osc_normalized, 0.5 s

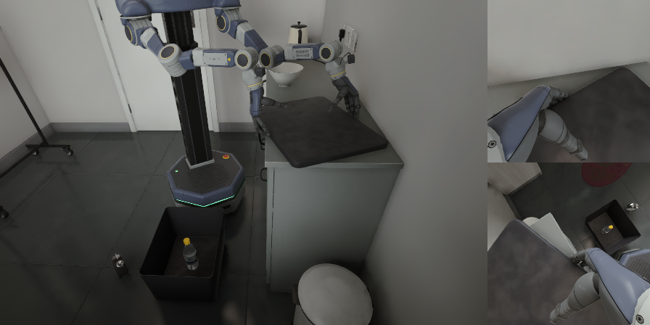R 676 136 899, 30 72 -63, 12 -68 -72, 96, tips 15 -12 123, 21 108 123, 4 110 124, -13 109 121, -28 104 102. L 722 412 880, 30 -42 -85, -27 -90 35, 96, tips 15 13 123, 21 -109 123, 4 -110 125, -12 -109 121, -28 -103 103. Camera 1432 -327 1353, -74 32 -59, 42 91 -4

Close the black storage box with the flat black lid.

[0.007, 0.036, -0.004, 0.006, 0.003, 0.001, -0.93, 0.000, 0.000, 0.000, 0.001, -0.016, 0.006, 0.001, -0.018, 0.004, 0.005, -0.016, 0.006, 0.000, 0.000, 0.000, -0.008, -0.034, 0.003, 0.000, 0.000, 0.001, -0.93, 0.000, 0.000, 0.000, 0.001, 0.026, 0.005, 0.000, 0.018, 0.003, 0.001, 0.015, 0.000, 0.000, 0.000, 0.000]
